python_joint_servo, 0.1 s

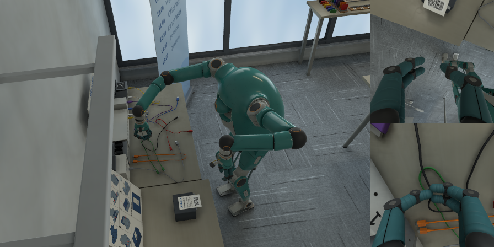R joints 90 46 -74 64 87 -78 -119, 607 -204 778, -1 2 -100, -91 41 2, 0, tips 0 -8 130, 12 4 131, -12 4 131. L joints 84 115 -60 122 -68 82 -60, 361 405 986, 1 -5 -100, 1 -100 5, 30, tips 0 24 145, 12 -23 146, -12 -23 146. Torso joints 431. Base. Camera 884 1300 2312, -26 -68 -69, -92 39 -5
right.servo_j([1.569, 0.808, -1.296, 1.118, 1.513, -1.361, -2.072])
right.gripper.move(0.000)
right.move_thumb(0.000, -0.008, 0.130)
right.move_index(0.012, 0.004, 0.131)
right.move_middle(-0.012, 0.004, 0.131)
left.servo_j([1.463, 2.008, -1.055, 2.125, -1.195, 1.432, -1.043])
left.gripper.move(0.030)
left.move_thumb(0.000, 0.024, 0.145)
left.move_index(0.012, -0.023, 0.146)
left.move_middle(-0.012, -0.023, 0.146)
torso.move(0.431)
base.move(0.000, 0.000, 0.000)

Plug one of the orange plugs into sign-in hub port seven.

right.servo_j([1.601, 0.753, -1.329, 1.123, 1.516, -1.355, -2.068])
right.move_thumb(0.000, -0.005, 0.128)
right.move_index(0.012, 0.003, 0.130)
right.move_middle(-0.012, 0.001, 0.130)
left.servo_j([1.464, 2.009, -1.054, 2.124, -1.194, 1.432, -1.044])
left.move_middle(-0.012, -0.024, 0.146)
